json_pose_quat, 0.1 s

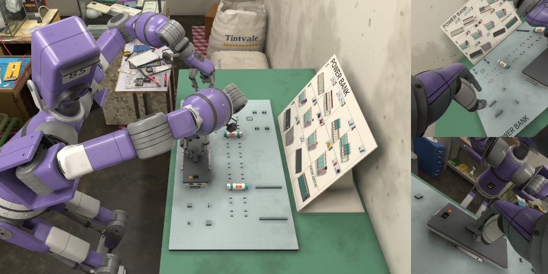R 468 1 49, -1 -1 -100, -100 -1 1, 9, tips 15 36 124, 24 60 125, 7 60 125, -10 43 56. L 489 252 111, 0 -1 -100, -98 18 0, 13, tips 15 -27 124, 15 -66 125, 6 -43 74, -10 -40 66. Base. Camera 509 -857 911, -1 73 -68, 100 0 -1
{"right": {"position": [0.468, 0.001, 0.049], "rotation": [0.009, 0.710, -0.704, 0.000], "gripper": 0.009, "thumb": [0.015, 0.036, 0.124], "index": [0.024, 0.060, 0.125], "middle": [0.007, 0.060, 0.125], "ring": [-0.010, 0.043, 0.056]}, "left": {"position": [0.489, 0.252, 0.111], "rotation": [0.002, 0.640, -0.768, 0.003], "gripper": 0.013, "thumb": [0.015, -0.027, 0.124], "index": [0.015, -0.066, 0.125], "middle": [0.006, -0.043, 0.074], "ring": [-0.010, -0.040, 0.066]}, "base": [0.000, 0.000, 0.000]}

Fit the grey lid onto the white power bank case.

{"right": {"position": [0.469, 0.001, 0.041], "gripper": 0.000, "thumb": [0.016, 0.048, 0.120], "index": [0.023, 0.054, 0.123], "middle": [0.006, 0.055, 0.123]}}
